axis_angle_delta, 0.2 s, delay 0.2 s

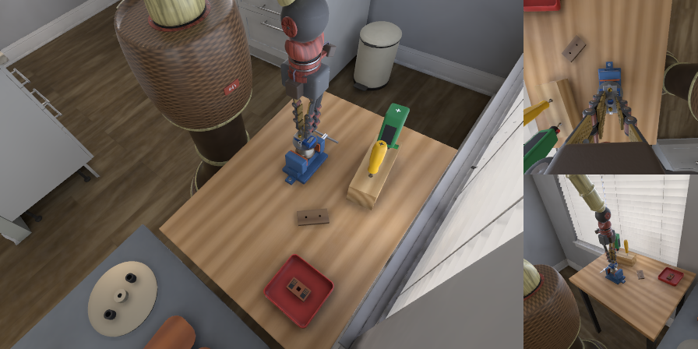R 509 -13 168, 0 0 -100, -100 -7 0, 20. Camera 840 -403 737, -46 31 -83, 71 70 -13

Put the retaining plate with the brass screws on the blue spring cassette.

position: 0.0 0.0 -0.8; gripper: 1.2
